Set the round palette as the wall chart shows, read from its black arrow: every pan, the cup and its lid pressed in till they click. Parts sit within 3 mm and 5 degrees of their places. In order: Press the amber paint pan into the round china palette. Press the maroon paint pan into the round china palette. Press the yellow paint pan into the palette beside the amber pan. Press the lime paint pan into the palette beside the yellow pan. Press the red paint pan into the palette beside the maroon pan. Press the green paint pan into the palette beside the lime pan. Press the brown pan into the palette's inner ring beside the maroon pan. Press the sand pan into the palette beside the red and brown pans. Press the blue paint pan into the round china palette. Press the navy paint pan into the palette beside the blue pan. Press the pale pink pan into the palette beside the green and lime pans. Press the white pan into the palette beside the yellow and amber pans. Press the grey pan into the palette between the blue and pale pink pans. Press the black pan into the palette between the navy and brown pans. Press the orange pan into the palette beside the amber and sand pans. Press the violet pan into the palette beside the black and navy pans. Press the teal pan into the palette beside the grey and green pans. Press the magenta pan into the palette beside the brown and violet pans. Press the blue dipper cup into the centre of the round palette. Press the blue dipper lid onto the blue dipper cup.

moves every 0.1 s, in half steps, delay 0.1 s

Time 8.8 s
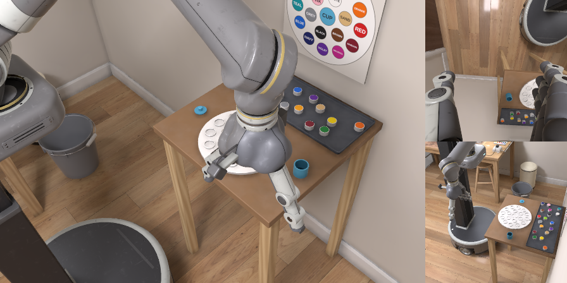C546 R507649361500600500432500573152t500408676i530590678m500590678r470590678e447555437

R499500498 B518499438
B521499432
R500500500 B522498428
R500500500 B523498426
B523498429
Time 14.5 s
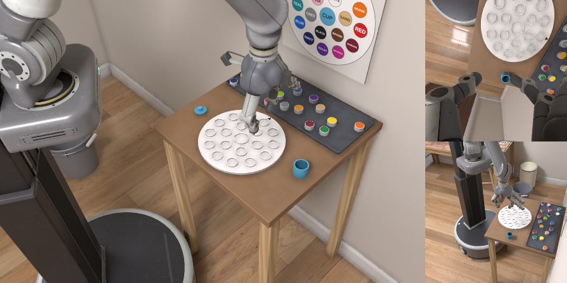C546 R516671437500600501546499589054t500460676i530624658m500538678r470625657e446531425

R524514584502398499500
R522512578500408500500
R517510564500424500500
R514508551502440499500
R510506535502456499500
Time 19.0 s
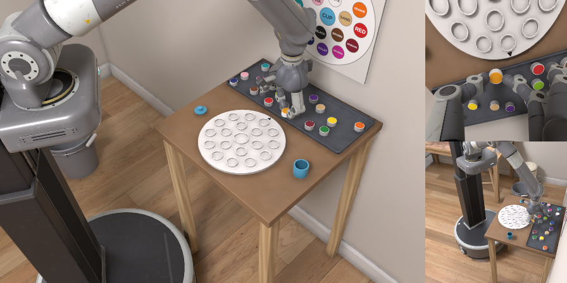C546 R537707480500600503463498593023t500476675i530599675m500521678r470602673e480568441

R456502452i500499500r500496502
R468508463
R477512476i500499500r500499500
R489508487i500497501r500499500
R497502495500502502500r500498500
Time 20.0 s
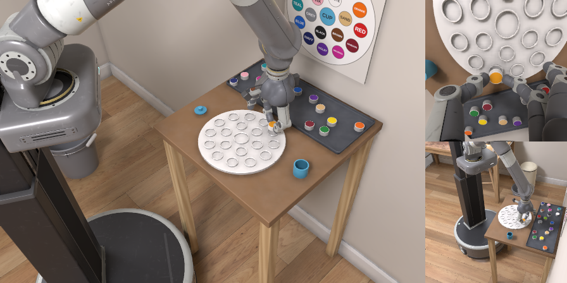C546 R528709469499600502464497593022t500476675i530595676m500521677r470596676e477562435

R502524500i500501500r500499500
R500520500i500498501r500498501
R500518500r500498501
R500520500r500498501
R500520500
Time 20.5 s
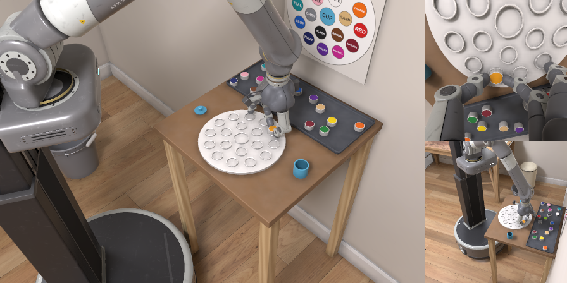C546 R528714469499600502464498593021t500477675i530596676m500521677r470596676e479565436

R500516500
R498508500
R498500500
R500500500
hold
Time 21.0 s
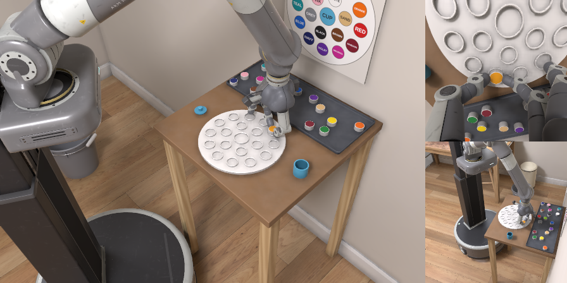C546 R528714469499600502464497593021t500477675i530596676m500521677r470595676e479565436

hold
R500498500t500512496m500481493
R500496500t500501500m500499500
Rt500499500m500501500
Rt500497500m500502500
R500496500t500497499m500503499
R500492500t500492500i500508496m500508500r500508496
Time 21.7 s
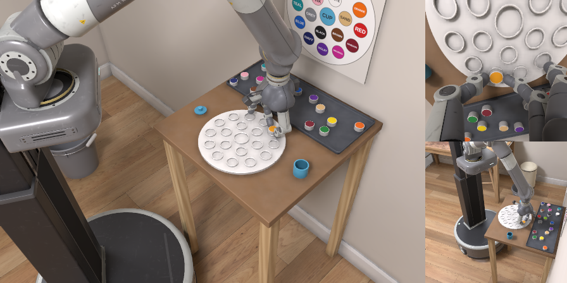C546 R528713469499600502464497593026t500475676i530595676m500524678r470595676e479565436

R498478500t500491500i500517491m500509500r500517491
R502466500i500517490r500523486
R522468503i500516489
R543482509500504500500i500513490r500513490
R570494515500506500500i500511491r500508493
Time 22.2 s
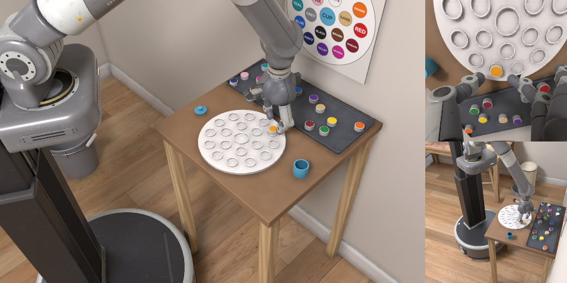C546 R530707470500600502463498593043t500466675i530612667m500533678r470615665e477562435

R583502521500506502500i500508494r500506495
R584506519498506500500
R574510516499506498500r500502498
R557514512500506498500
R537518507
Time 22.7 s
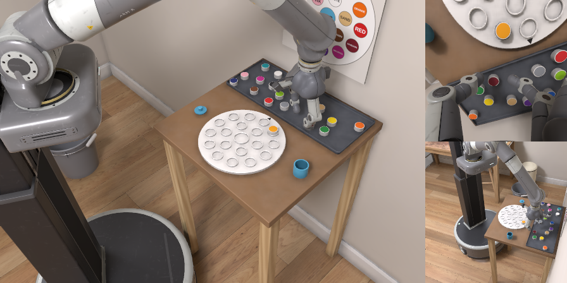C546 R551708474499600502469498595045t500465675i530625657m500533678r470624657e484575439

R518512502500502500500
R506504501
hold
hold
R498518500500500498500t500503500m500497500
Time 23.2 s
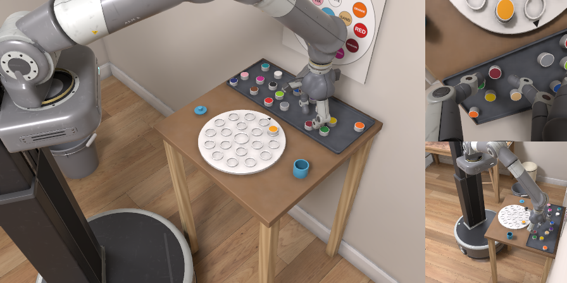C546 R556710475499600502471498596045t500465675i530624657m500533678r470624657e486581440

R498534500t500511500m500489500
R498530501m500489500
R500512502t500511500m500489500
R500502500t500501500m500499500
Rt500502499i500499501m500495498r500498502
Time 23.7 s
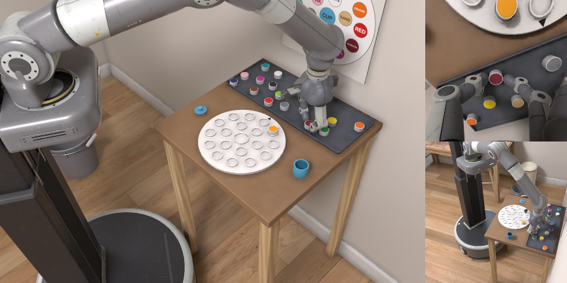C546 R556716476499600502471498596026t500474675i530624657m500523678r470624657e487584441

Rt500505498i500495504m500490496r500494505
Rt500507498i500491508m500487496r500493506
Rt500507498r500492506
R500496500t500508498i500492506r500492506
R500478500i500492506r500492506
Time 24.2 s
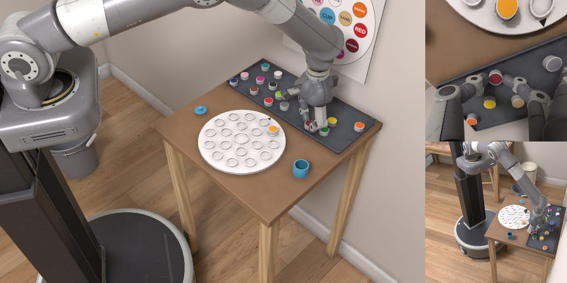C546 R556716476500600502471498596023t500475675i530617663m500521677r470618662e487584441

R497460497i500492506r500492505
R483464487500494500500i500492505r500492505
R463480474500486500500i500496503r500492505
R447488458500482500500r500492505
R433490446500480500500i500498501r500492505
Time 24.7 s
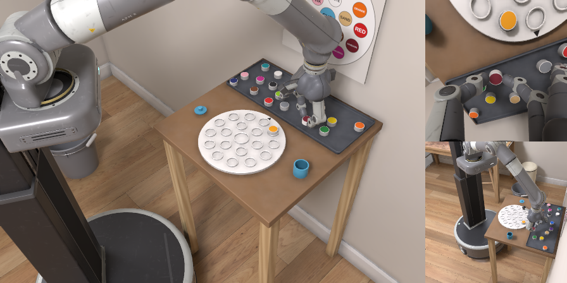C546 R552709473500600502466498594023t500475675i530606671m500521677r470606670e484576438

R425492444500478502500i500501500r500491504
R425494446500478502500
R427496447500478502500
R425496444500478502500
R426498442500480502500
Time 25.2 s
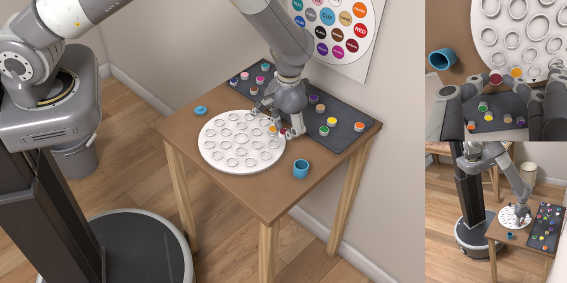C546 R532707458500600502447498585023t500475675i530606672m500521677r470595676e477561427

R427500445500480502500
R434502451500480500500
R441504456500480500500
R455508466500484502500
R471510476500486502500
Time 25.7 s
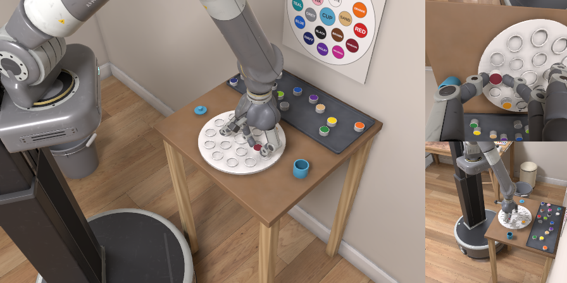C546 R513707444500600502432499573023t500475675i530607671m500521677r470595676e469553418

R486506488
R495502497
hold
hold
R500514500t500510497i500502498m500485495r500501500
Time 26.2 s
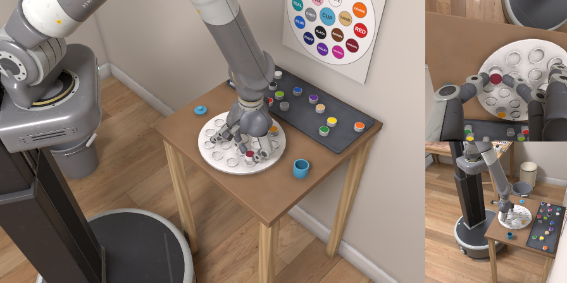C546 R509708441499600502427498569023t500475675i530607671m500521677r470595676e469552416

R500526500t500518493i500503498m500474489r500504499
R500526500t500523490m500466484r500502499
R500518500t500523490i500503498r500499500
R500520500t500524490m500466483
R500522500r500498501
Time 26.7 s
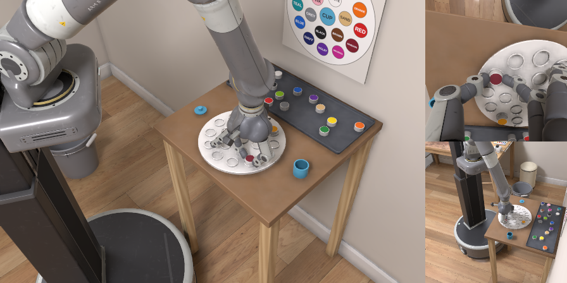C546 R509713441499600502427498569021t500476675i530608671m500521677r470597675e472556417

R498520500t500522491
Rm500465484
R498510500
R498502500
R498502500
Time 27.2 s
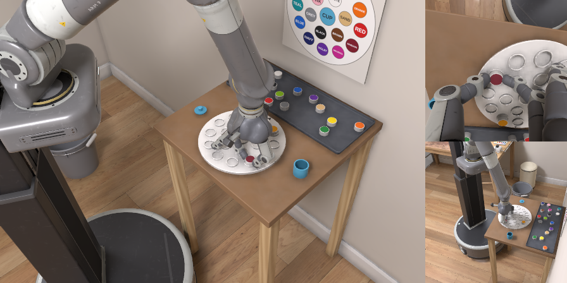C546 R509714440499600502427498569021t500477674i530606672m500521677r470595676e472556417

R498502500
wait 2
R498500500t500512496i500501499m500481493
R498498500t500499500i500501500m500499500
Rt500499500m500501500
Rt500498500i500502499m500503500
R500498500t500497500m500503500
R500494500t500492500i500506496m500509500r500508496
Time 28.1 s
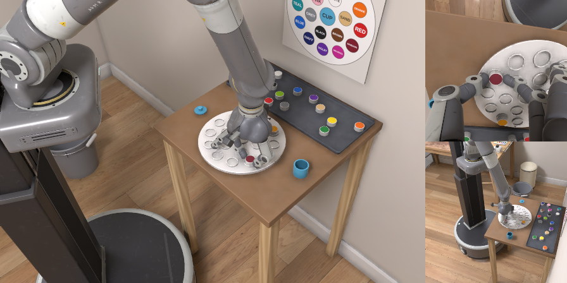C546 R509714440499600502427498569025t500474675i530606672m500523677r470595676e472556417

R500478500t500489500i500511492m500509500r500516491
R503464503t500492500i500509493r500517491
R519470513t500496501i500509493m500504501r500516490
R541484525i500510492r500513491
R565494539r500511491
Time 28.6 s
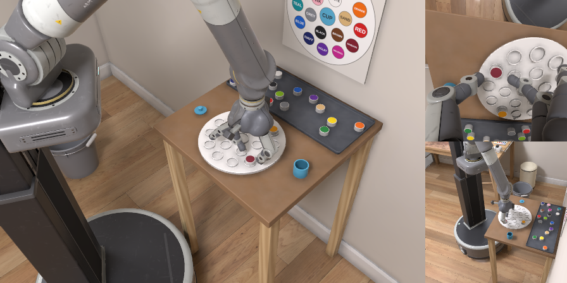C546 R511708442499600502427498569044t500465675i530616665m500533677r470612667e469553416

R579496546i500506495r500508493
R584498550r500505496
R586498552r500503498
R588500551
R586502550
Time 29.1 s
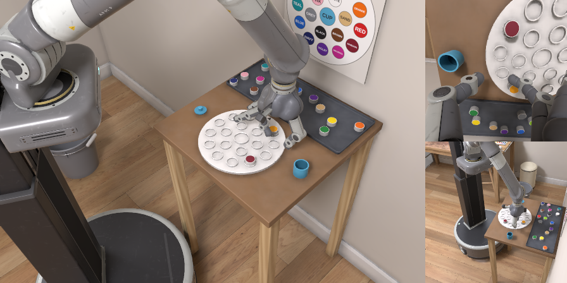C546 R532707454498600502427498569046t500465676i530624657m500534678r470625657e477562421

R586502550
R586504550
R586506550
R584506550
R579506546
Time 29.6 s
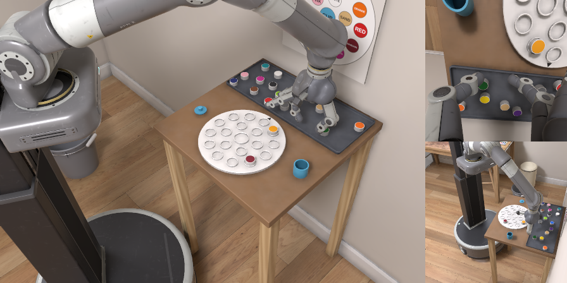C546 R556707468498600501427497569046t500465676i530625657m500534678r470625657e486579431

R570508542
R554510532
R536512519
R518506509
hold
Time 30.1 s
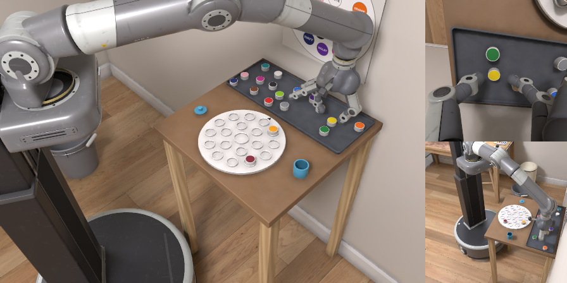C546 R572710478498600501427497569046t500465676i530625657m500534678r470625657e490599443

R500500500
hold
R500504500t500505500m500495500
R500518500t500512500m500487500
R500534500t500513500
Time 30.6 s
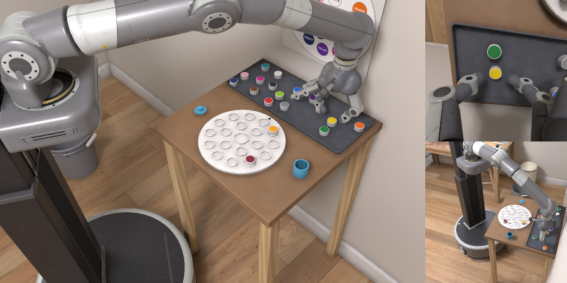C546 R573710478499600501427498569044t500465676i530625657m500533678r470625657e490600444

R500528502t500513500m500487500
R500512502t500503499m500495499
Rt500504498i500497502m500491497r500497502
Rt500507496i500493506m500486494r500493506
Rt500509497i500492507r500490508
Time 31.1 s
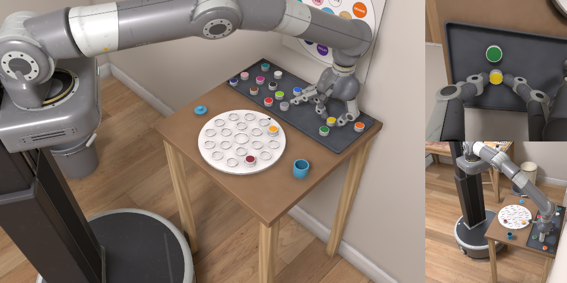C546 R573715478499600501427498569024t500475676i530624658m500522679r470624658e491604444

Rt500510497i500492506m500487495r500492507
Ri500492506r500494504
R500498498i500492506r500497502
R500480500i500492505r500496503
R496462501500498500500i500492505r500494504
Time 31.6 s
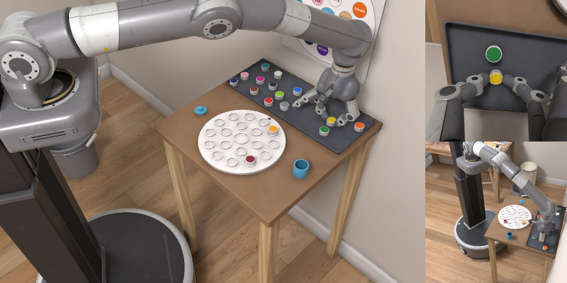C546 R573715478499600501427498569022t500476676i530612667m500521678r470610669e491603444

R477462501500496500500i500496503r500496503
R454476501500494500500i500495503r500499500
R432486502500494502500
R413488503500492502500i500501499r500501499
R404490505500492500500r500496502
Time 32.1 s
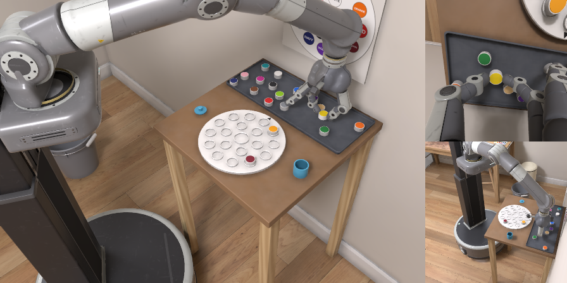C546 R563708479499600501425498566022t500476676i530601675m500521678r470606671e488588440

R403492503500492500500r500494503
R403496503500490502500
R404500505499492504500r500495502
R410502504500492502500r500495502
R419502503500492502500
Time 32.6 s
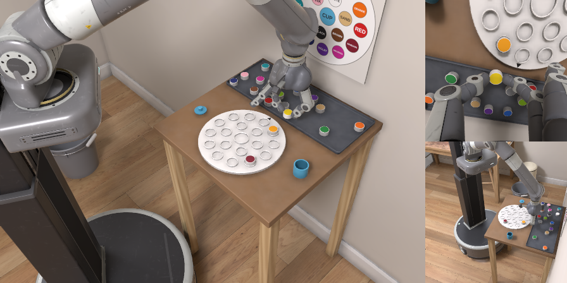C546 R537707480499600501420499559022t500476676i530603674m500521678r470600674e481568437

R438506501500494502500r500496502
R458510502500494502500
R479508501
R494504500
hold
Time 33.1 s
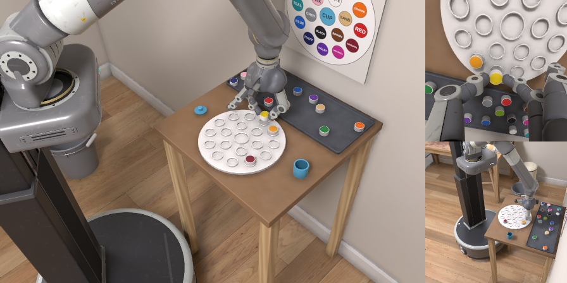C546 R522708480499600500416499555022t500476676i530603673m500521678r470595676e477562438

hold
R500512500
R500524500t500515495i500507496m500477491r500503498
R500524500t500523491m500466484r500504498
R500518500t500525490m500464482r500502499
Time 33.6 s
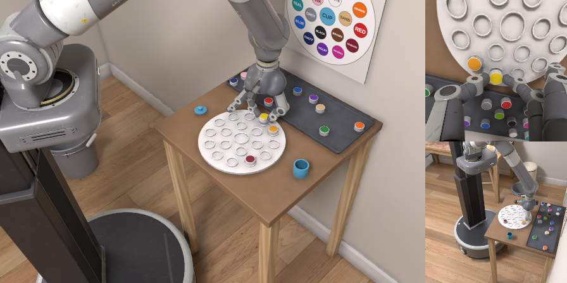C546 R522711480498600500416498555022t500476676i530604673m500521678r470595676e478564439

R500518500i500502499m500464482r500499500
R500522500i500499500r500498501
R500522500r500498501
hold
R498510500
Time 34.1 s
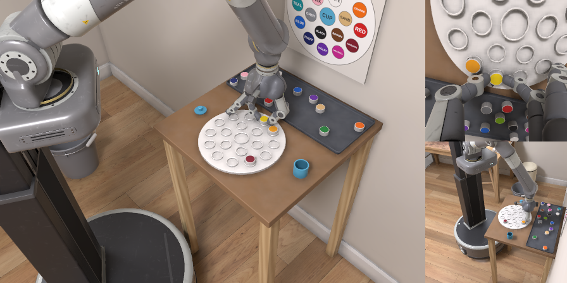C546 R522714480499600501416499555021t500477675i530605672m500521677r470596676e480566439

R498502500
hold
hold
R498500500t500518493i500505497m500472488
Rt500506498i500502499m500490497
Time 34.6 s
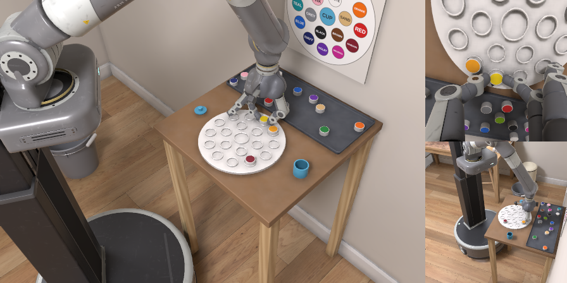C546 R522714481499600500416499555021t500477675i530602674m500521677r470595676e479566439

R498500500t500499500i500501500m500501500
Rt500498500m500502500
R500498500t500497500m500503500
R500494500t500496500i500499501m500504500
R500478500t500490500i500511493m500509500r500514492
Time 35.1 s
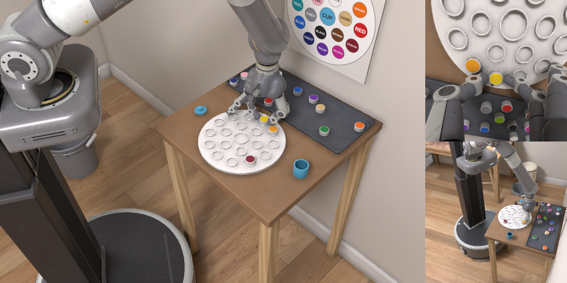C546 R522713481498600500416499555027t500474676i530602674m500524678r470595676e479566439

R501464502i500512492r500517491
R508468516t500493500i500517487r500517490
R518482537i500511491m500503500r500515490
R529494559i500506495r500513490
R534498570r500511492
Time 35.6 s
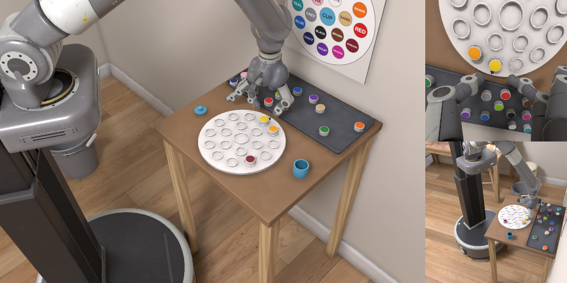C546 R525707486499600501416498555045t500465676i530615665m500533678r470616664e478563440

R536500577i500506495
R535504577r500503497
R532508572502500500500i500505496
R530510563i500505496
R524514545i500505496
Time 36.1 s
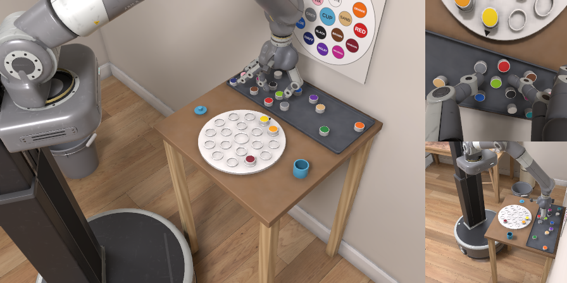C546 R534708506497600501416497555045t500464676i530617664m500533678r470624657e481574452

R515516531i500505496
R507510514i500505495
R501502502
Ri500504496
hold
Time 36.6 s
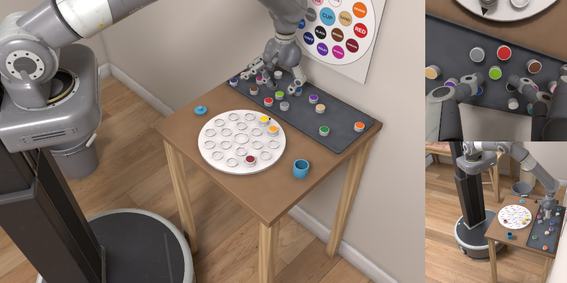C546 R537710512498600501416498555045t500464676i530621661m500533678r470624657e483580457

R500502500t500504500i500504496m500496500
R500518500t500512500m500489500
R500534500m500489500
R501528502t500512500m500489500
R501512502500500498500t500501500m500498500
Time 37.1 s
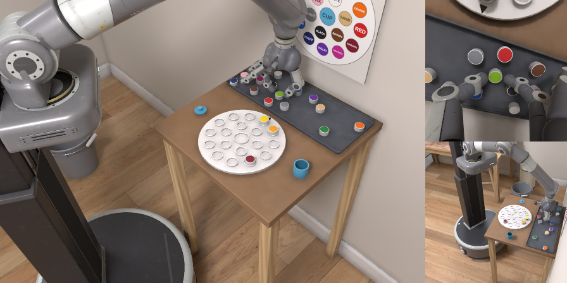C546 R537715512498600501416497555027t500474676i530620661m500524678r470624657e484583457

R500502500t500503499i500503497m500494498r500497503
Rt500506498i500499501m500489496r500494505
Rt500508497i500495504m500487495r500493506
Rt500509497i500493505r500492506
Ri500493505r500492506
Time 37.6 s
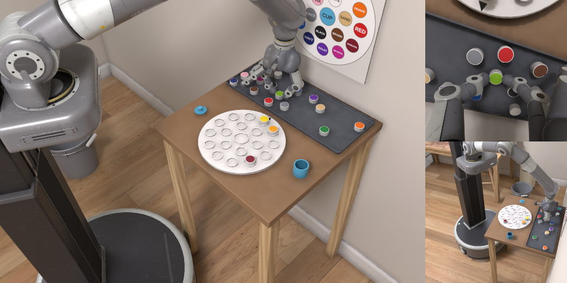C546 R537716512499600501416498555023t500476675i530616664m500522677r470619662e484584458

R500498500i500493505r500492506
R500480500i500492505r500492505
R497460497500502500500m500488496r500492505
R485462486500508500500i500496502r500492505e491462479
R468476469500516500500i500496502r500492505
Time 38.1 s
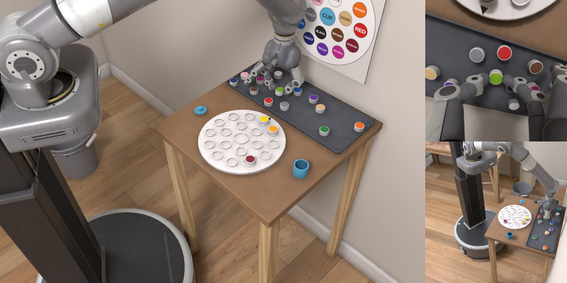C546 R537710512499600501417498556023t500476675i530605672m500522677r470607670e483580457

R454486453500522502500i500496502r500492505
R444488445500526502500i500495502r500492504
R438490441500528500500
R438494441500526500500i500496502
R442498442500524502500i500495502r500497501
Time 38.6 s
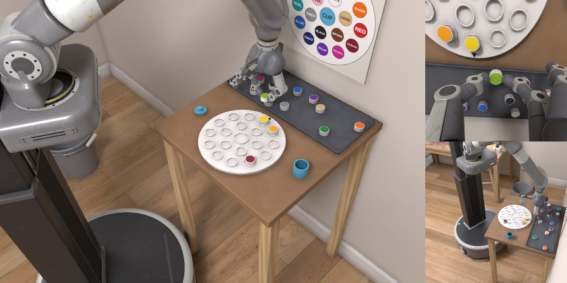C546 R523707498500600502432499573023t500476675i530599674m500522677r470596676e478566449

R449502450500524502500
R462508464500520502500
R475512475500516502500
R489508487500510502500
hold
